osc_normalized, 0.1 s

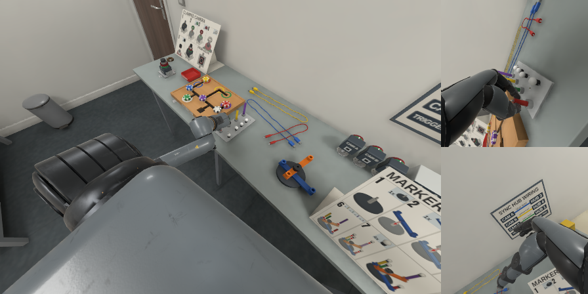R 494 -276 500, 59 67 -45, 70 -70 -12, 96, tips 17 -13 122, 29 106 123, 6 107 125, -18 107 121. L 501 344 51, 33 41 -85, -90 39 -16, 0, tips 16 -36 123, 24 -58 125, 6 -44 71, -13 -40 62. Base. Head 37 57. Camera 105 42 631, 43 33 -84, 61 -79 0

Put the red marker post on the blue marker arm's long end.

[0.000, 0.000, 0.000, 0.000, 0.000, 0.000, -1.00, 0.000, 0.000, 0.000, 0.000, 0.000, 0.000, 0.000, 0.000, 0.000, 0.000, 0.000, 0.000, 0.000, 0.000, 0.000, 0.000, 0.000, 0.000, 1.00, 0.000, 0.000, 0.000, 0.000, 0.000, 0.000, 0.000, 0.000, 0.000, 0.000, 0.000, 0.000, 0.000, 0.000, 0.000, 0.000, 0.000]
